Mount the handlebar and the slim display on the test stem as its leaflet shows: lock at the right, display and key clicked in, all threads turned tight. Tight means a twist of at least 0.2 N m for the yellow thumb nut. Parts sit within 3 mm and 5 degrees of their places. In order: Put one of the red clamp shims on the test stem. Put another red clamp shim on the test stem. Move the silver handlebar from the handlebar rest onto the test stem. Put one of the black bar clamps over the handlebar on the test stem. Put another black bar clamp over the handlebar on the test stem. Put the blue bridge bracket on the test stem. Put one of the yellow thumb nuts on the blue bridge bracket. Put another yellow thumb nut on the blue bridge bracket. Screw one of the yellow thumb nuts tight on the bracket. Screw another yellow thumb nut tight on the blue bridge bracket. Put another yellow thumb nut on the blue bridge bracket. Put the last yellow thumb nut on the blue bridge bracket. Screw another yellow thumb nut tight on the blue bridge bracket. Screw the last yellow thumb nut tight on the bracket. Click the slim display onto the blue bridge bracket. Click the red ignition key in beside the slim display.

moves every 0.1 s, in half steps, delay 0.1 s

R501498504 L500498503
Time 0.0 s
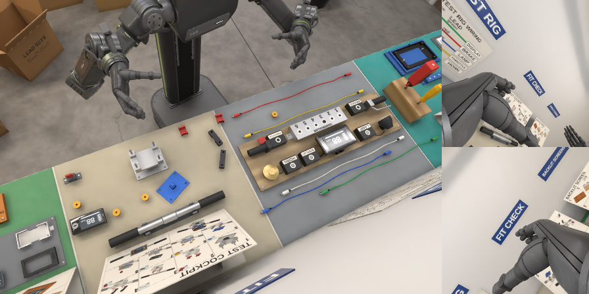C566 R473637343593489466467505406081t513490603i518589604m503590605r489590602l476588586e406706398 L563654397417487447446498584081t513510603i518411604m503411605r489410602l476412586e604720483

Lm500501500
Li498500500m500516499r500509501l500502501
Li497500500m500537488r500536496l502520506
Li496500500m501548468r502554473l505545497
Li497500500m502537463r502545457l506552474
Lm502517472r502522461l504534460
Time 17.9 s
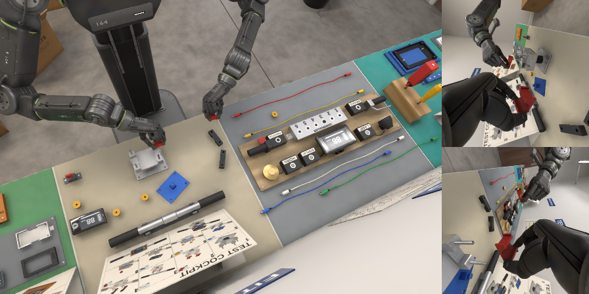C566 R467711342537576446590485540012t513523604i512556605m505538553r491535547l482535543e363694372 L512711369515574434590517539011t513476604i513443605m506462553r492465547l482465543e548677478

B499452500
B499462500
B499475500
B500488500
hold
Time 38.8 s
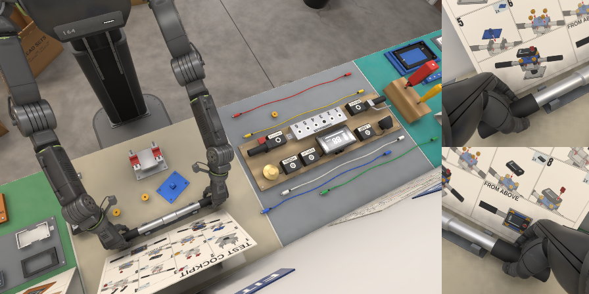C566 R447748276533593515541500409015t512520604i513558605m506537562r492534555l482533550e384688352 L512748305465593484459500591018t512485605i513446606m505464562r491466555l482467550e492683399

Rm500500497l501500498 Lt503466488i506531483m500500497l501500498
Rt504533485i507465482m500500497r500500498l501501498 Lt504464486i506533481r500500498
Rt504533485r500500498 Lt504464485i505533480m500500497r500500498l501499498
Rm500500497r500500498l500500498 Lt503467488i505531484r500500498l501500498
Lt503474492i504525489m500500497r500500498
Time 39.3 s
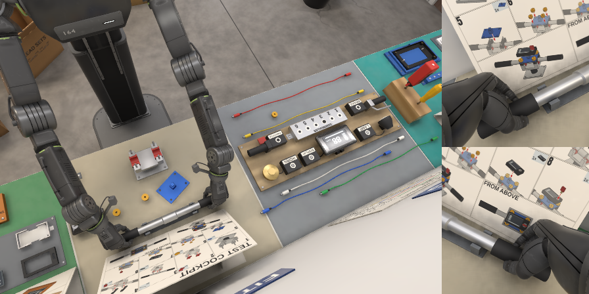C566 R447748276533593515541500409012t513522604i513556605m506537558r492534551l483534546e384688352 L512749305465593485459500591013t513482604i513448605m505464559r491466553l482467548e492683399

Rm500500498r500500498l500500498 Lr500500498l500500498
Rm500500498r500500498 Lt503482495i503518493m500500497r500500498l500500498
Lt502483496i502517494r500500498
Rm500500498r500501498l500501499 Lm500500498r500499498l500500498
Lm500499498r500499498
hold
R498494504
hold
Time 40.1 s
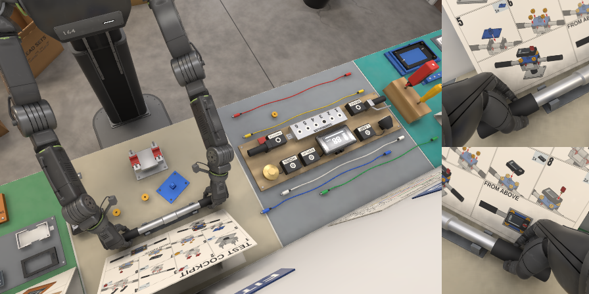C566 R447748276533593515541500409012t513522604i513556605m506537553r492535548l482535543e384688352 L512748305465592484459500591015t512482604i513447605m505463553r492465548l482467543e492683399

hold
hold
R498474504 L499472506
R496450508 L496450508
R490428521 L490426521
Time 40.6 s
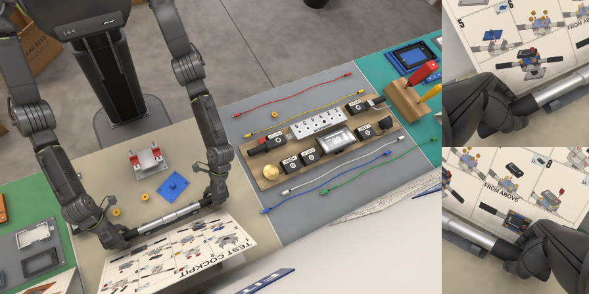C566 R447746276533593515541500409012t513522604i513556605m506537553r492535547l482535543e384689353 L512746305465592484459500591015t512483604i513447605m505463553r492465548l482467543e492683399

R484416540 L483416541t503479494i504520492r500499499l500499500
R474410560 L473410563t504475493i505523490
R467410574 L466410577t504472490i504527487
R462414585 L460414586t503469488i504530484r500499499l500499500
R459420592 L459420592t505466486i507532482
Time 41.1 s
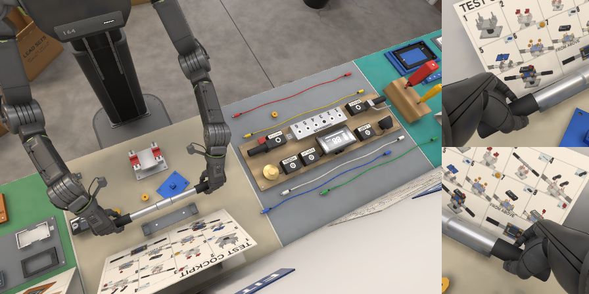C566 R442728287533593514541500409012t513522604i513556605m506537553r492535547l482535543e371696358 L507729315466593484458501591014t513482604i513448605m505463553r492465547l482466543e497695415

R457432599 L457432599t505465485i507533480
R453444604t505533485m500501499r500501499l500501499e416512529 L456444604e536514587
R452462609e392494519 L453462611i507533481e557496599
R450478613e378478514 L451478615e569480606
R448492614e381470517 L449492616e553484604
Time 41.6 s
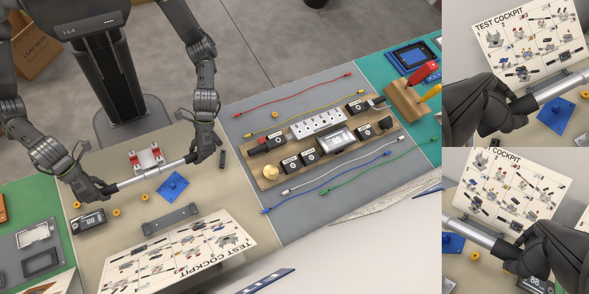C566 R433716308533593514541499409013t513522604i513556605m506538552r492536547l482535542e353701365 L498716337466593483458501591013t513481604i513448605m505463553r492464547l482465543e503701435

R450502610e395472524 L450502610
R462522582e426484530 L462522582
R478540552e457498530 L477540550
R490552524 L492552523
R496554508 L497552509501502502500
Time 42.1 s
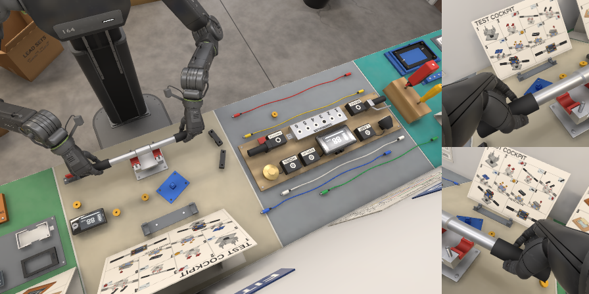C566 R424719326533593515541500409013t513522604i513556605m506538552r492536547l482536542e333697371 L489720355466593484459501591013t513481604i513448605m505463553r492464547l482465543e508700454

R498538504 L498536504
hold
hold
L500500503
hold
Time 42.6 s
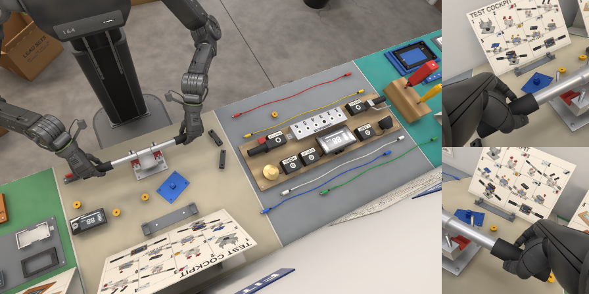C566 R424726327533593515541500409013t513522604i513556605m506538552r492536547l482536542e332698374 L489726355465592484459500591013t513481604i513448605m505463553r492464547l482465543e506701457

R500498500
hold
R500498500
R499500498
hold
R500500500
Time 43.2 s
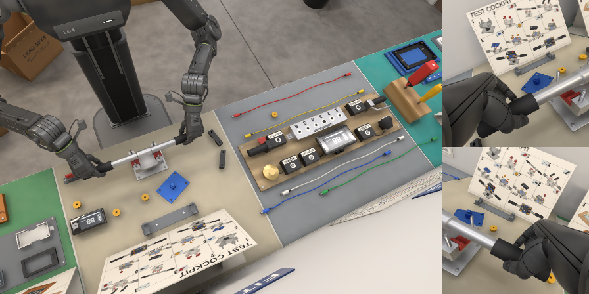C566 R424726326533593515541500409013t513522604i513556605m506538552r492536547l482536542e332698373 L489726355465592484459500591013t513481604i513448605m505463553r492464547l482465543e506701457

hold
hold
R498502501 L500504503
R500508503498502501500 L500512500500500503500
R500512503 L500518500
R500514503 L500518500
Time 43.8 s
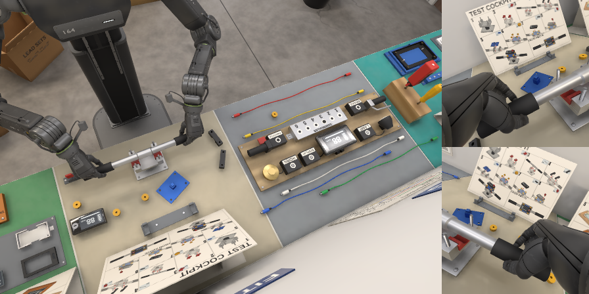C566 R424727326533593515541500409013t513522604i513556605m506538552r492536547l482536542e333699374 L489728355464592484459500591013t513481604i513448605m505463553r492464547l482465543e506701457

R498516501 L500518503
R498516501 L500518503
R498516501 L500518503
R500516503 L500516503
hold
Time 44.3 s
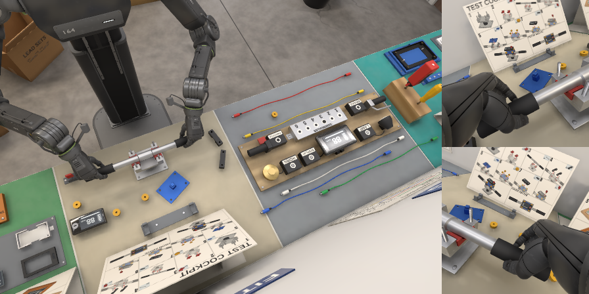C566 R424731326533593515541500409013t513522604i513556605m506538552r492536547l482536542e333699375 L489732355464592484459500591013t513481604i513448605m505463553r492464547l482465543e505702458

hold
R498500501 L498500501
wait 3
Rt504526490i505473489 Lt503473490i505526488
Rt501509498i501490498 Lt501490498i501509497
Rt500499500i500501500 Lt500501500i500499500
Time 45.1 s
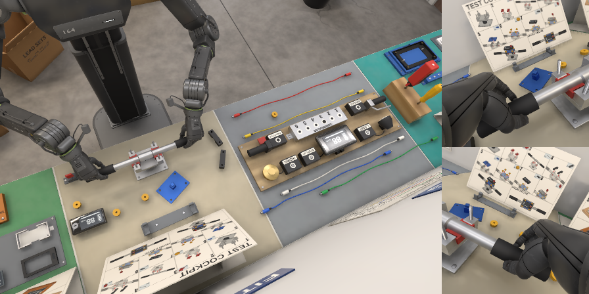C566 R424732326533593515541500409013t513522604i512556605m506538552r492536547l482536542e333700375 L489733355464592484459500591013t513481604i513448605m505463553r492464547l482465543e505702458

Rt500499500i500501500 Lt500501500i500499500
Rt500499500i500502500 Lt500502500i500499500
Rt500498500i500502500 Lt500502500i500498500
Rt500494500i500505500m500500502r500499501l500499501 Lt500504500i500493500m500500501r500501501l500500501
Rt500489500i501510500m500499505r500499503l501498502 Lt500508500i500488500m500502503l500500502
Rt500492500i501508500r500499506l500499503 Lt500512500i500484500m500502506r500501504l501502504
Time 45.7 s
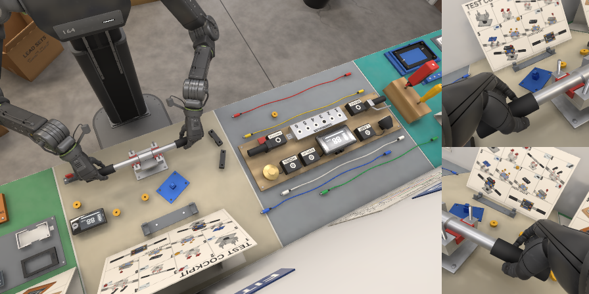C566 R424732326533593515541500409019t513518604i512561606m506538553r492535547l482535543e333700375 L489733355464592484459500591019t513485604i513444605m505463553r492464547l481465543e505702458

Rm500500505r500499505l501498504 Lt500515500i500482500m500500507l500501503
Ri500501500m500500505l500499505 Lt500516500i500482500m500500505r500501506l501502504
Rr500500502l500499503 Lt500515499i500483499l500501503
Rm500499503r500500502l500500502 Lt500509499m500499503r500501504l501501502
Rm499500502l500500502 Lm500499503l500500502
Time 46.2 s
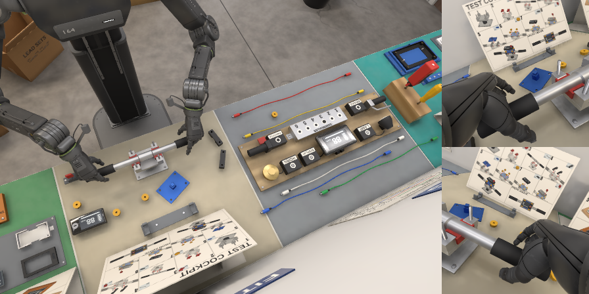C566 R424732326533593515541500409031t513510604i513568606m506537560r492534553l482533548e333700375 L489733355464592484459500591053t513506604i513416605m505464559r492466553l482467548e505702458

Rr500500502 Lm500499504r499500503
Rm499500502 Lm500499504
Rm500500502 Lr500500503
Rm500500502r499500501
Lr500500502
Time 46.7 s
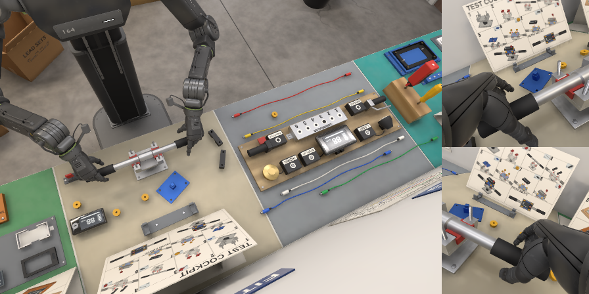C566 R424732326533593514541500409030t513509604i513568606m505537562r492534555l482533550e333700375 L489732355464592484459500591059t513510604i513414605m505463562r491466555l482467550e505702458

hold
R501498502r500500501 L498502501m500500502
R500484503 L498486501
R500464503497498500500 L504468499500502500500
R497448500487492499500 L527456496498510501500
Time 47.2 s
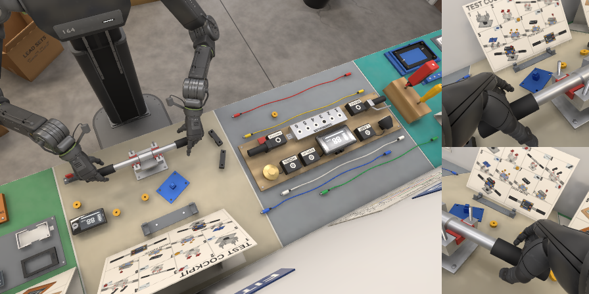C566 R424731326533593515541500409030t513509604i513568606m505537563r491534556l482533550e333700375 L489732355464592484459500591059t513510604i513413605m505463564r491466556l482467550e505702458

R492440499479486498500m500500499 L553454492500520503500m500500499r500500499
R491444497472480498500r500500499 L584466488499530506500m500500498
R491452497467478498500 L605478483500536507500
R489460495464476498500 L616500480499538508500
R488464496464476498500 L616520478497536507500
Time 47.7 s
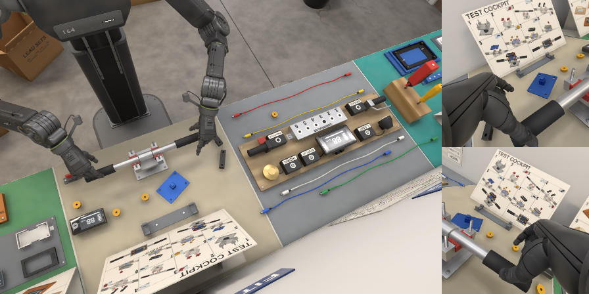C566 R423720325533594503550486414030t513509604i513568606m505537562r491534556l482533550e328696373 L502725353460591491474499597059t513510604i513413605m505463563r491466556l482467550e515694454

R486464498466476497500 L608544481497534507500
R486464498466478497500 L599560482496532505500
R488464496465478495500 L589568484498530504500
R487466495466476497500 L579568487498528504500
R487466495464476498500 L552562491498520501500
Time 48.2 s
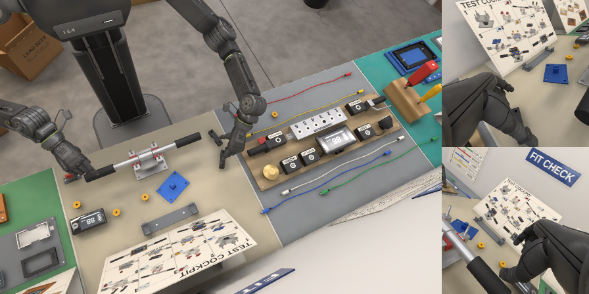C566 R421712323535592484563464431030t513509604i513568606m505537562r491534555l482533550e320690373 L525734349454589501500499600059t513510604i513413605m505463563r491466556l482467550e518689439

R488468496466478497500 L528552495500512500500
R490476500476484497500 L509534499
L501516502500502497500
hold
hold
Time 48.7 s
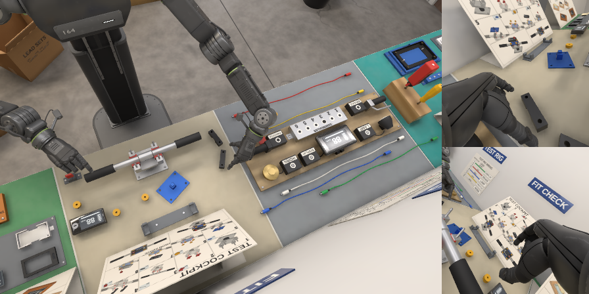C566 R419706322540587471571450450030t513509604i513568606m505537562r491534555l482533550e314683373 L533744348452588505510500600059t513510604i513413605m505463563r491466556l482467550e515685425

hold
L488508501
L478516500
L474522501
L474522501
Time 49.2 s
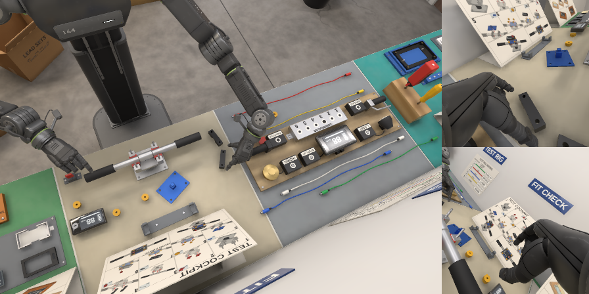C566 R419706322540587471571450450030t513509604i513568606m505537562r491534555l482533550e314683373 L531746347453588505510500600059t513510604i513413605m505463563r491466556l482467550e515686425

L477520502
L478518500
L485512503
hold
L497500502
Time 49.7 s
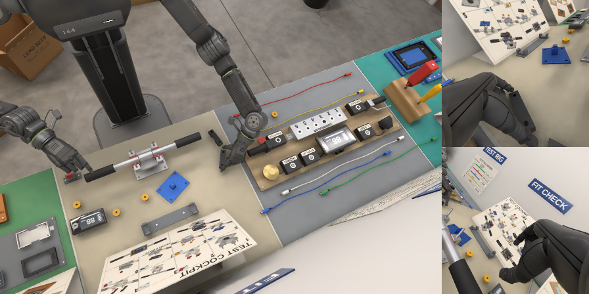C566 R419706322540587471571450450030t513509604i513568606m505537562r491534555l482533550e314683373 L526750347453588505510500600059t513510604i513413605m505463563r491466556l482467550e512689426

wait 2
Lt500496501i500505501
Li500505501
Lt500493501i500505501
Lt500494500i500496499
Lt500494501i499500500r500500499
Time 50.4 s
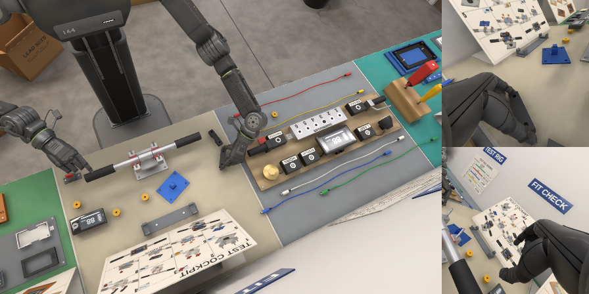C566 R419706322541587471571450450030t513509604i513568606m505537562r491534555l482533550e314683373 L526750347453588505510500600051t513505604i513420607m505463563r491466556l482467550e512689426

Lt500483503i500513502m500500497r500500498l501500498
Lt501474502i501530501r500500497
Lt501471500i502532500
Lm500500497r500500498l501500498
Lr500500498
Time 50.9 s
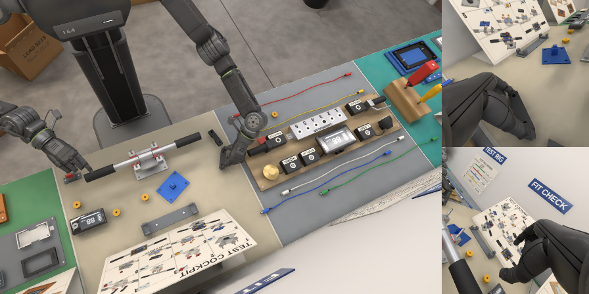C566 R419706322541587471571450450030t513509604i513568606m505537562r491534555l482533550e314683373 L526750347453588505510500600046t513501606i513422607m505463560r491466553l482467548e512689426

Lt501471499m500500497r500500498l501500498
Lm500500497r500500498l500500498
hold
Li501527499m500500498r500500498l500500498
R510502508505504504500t500495500i500506500 L498486501m500500498r500500498
R530506515514512512500t500489500i500511500 L497466502
R550510523519516521500t500484500i500516499 L490438507500496500500
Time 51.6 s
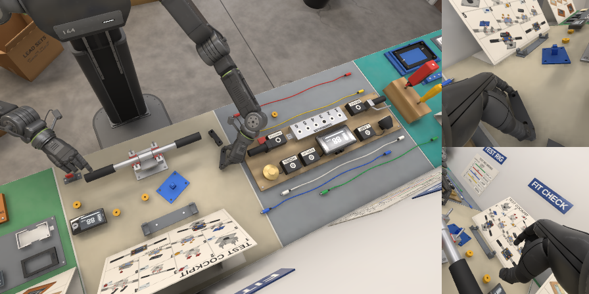C566 R419706322540587471571451449032t513509604i513569606m505537562r491534555l482533550e315684373 L526750347453588505510500600046t513501605i512423607m505463555r492467550l482467545e513689427

R561510528524520524500t500485499i500515498 L479414515500490500500m500499499r500499499l500499499
R563510531524520524500 L463396521500484500500
R562510533524520524500i500504499 L451386524498480501500
R558510530524520524500e611532464 L447386525500480503500
R559506529522516521500e596500443 L450396523500480503500t500471500i502528500r500499499l500499499
